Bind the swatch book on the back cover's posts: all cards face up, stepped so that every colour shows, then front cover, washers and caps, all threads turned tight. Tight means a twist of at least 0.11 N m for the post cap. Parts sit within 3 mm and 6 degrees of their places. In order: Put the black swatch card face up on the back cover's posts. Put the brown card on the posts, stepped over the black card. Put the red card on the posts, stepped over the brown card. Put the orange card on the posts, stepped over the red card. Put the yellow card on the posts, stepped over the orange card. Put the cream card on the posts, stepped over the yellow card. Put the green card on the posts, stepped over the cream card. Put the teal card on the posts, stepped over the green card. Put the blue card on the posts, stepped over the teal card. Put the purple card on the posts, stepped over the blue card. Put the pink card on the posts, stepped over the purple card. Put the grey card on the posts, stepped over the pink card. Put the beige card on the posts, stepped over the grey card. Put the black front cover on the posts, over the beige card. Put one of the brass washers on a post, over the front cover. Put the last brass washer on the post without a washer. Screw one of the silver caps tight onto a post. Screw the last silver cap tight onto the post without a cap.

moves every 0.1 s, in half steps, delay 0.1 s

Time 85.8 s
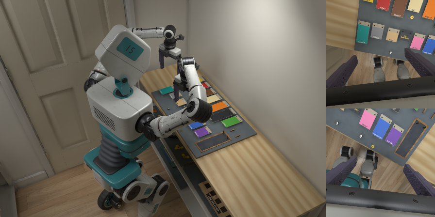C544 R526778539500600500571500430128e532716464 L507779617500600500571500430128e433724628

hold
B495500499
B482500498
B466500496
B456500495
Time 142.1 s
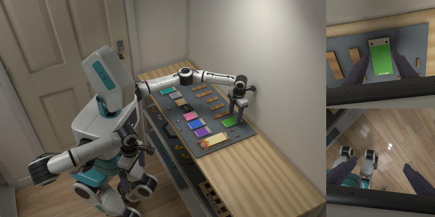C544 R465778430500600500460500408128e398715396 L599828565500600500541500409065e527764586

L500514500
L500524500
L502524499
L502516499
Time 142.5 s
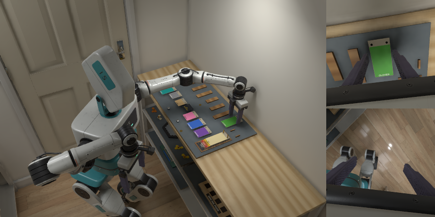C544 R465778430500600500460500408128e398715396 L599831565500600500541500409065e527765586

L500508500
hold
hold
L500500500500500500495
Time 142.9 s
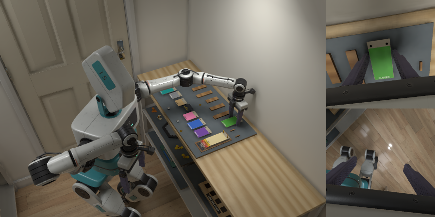C544 R465778430500600500460500408128e398715396 L599833565500600500541500409065e527766586

hold
L500500500500500500495
hold
L500500500500500500495
hold
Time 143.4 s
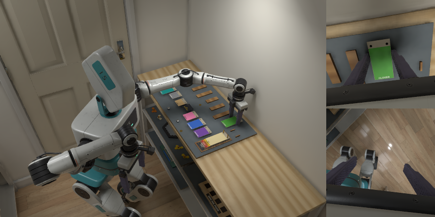C544 R465778430500600500460500408128e398715396 L599833565500600500541500409057e527766586

L500500500500500500495
hold
L500498500500500500495
L500490500500500500504
L500478500
L498456497
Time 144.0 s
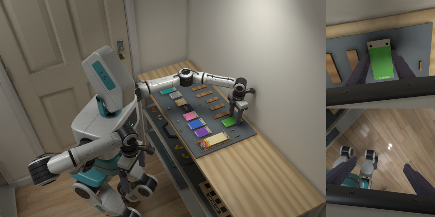C544 R465778430500600500460500408128e398715396 L599832565500600500541500409057e527766586

L490440487e496468501
L470454463e490474517
L450480440e486484528
L440494430
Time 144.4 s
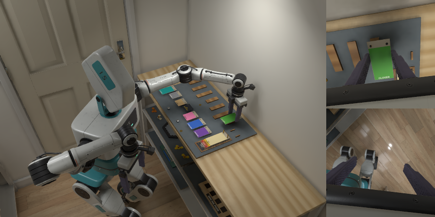C544 R465778430500600500461500408128e398715396 L595822559501600500541500409057e526761588

L439500428
L438500426
L439502428
L442502428
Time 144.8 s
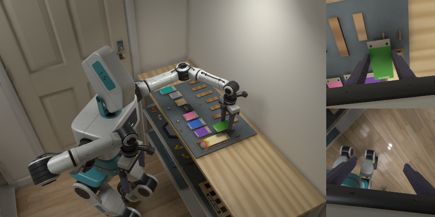C544 R465778430500600500460500408128e398716396 L581822543501600501541500409057e524760592

L446504433
L455506446e503494490
L466506461
L482504479
